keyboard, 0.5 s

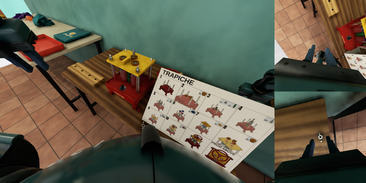R 596 469 345, 11 99 13, 82 -1 -58, 40. L -307 177 261, -6 96 26, 97 -1 24, 34. Base. Head 6 48. Camera 532, 0 74 67, 100 0 0

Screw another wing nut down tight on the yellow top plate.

R> f38
